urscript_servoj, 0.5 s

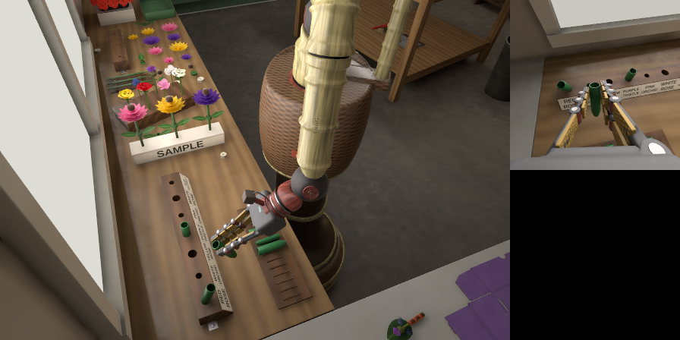R joints -8 21 55 87 -95 44 -23, 594 -114 995, 36 -64 -68, -87 -49 1, 23. Torso joints 419. Base. Camera 1019 100 1772, -65 -20 -73, -30 95 0
servoj([-0.1360, 0.3692, 0.9676, 1.5170, -1.6656, 0.7608, -0.4014])
rq_move(211)
set_torso([0.419])
set_base([0.000, 0.000, 0.0000])

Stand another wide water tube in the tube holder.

servoj([-0.1006, 0.5463, 1.1645, 1.3296, -1.9747, 1.2727, -0.0959])
rq_move(219)
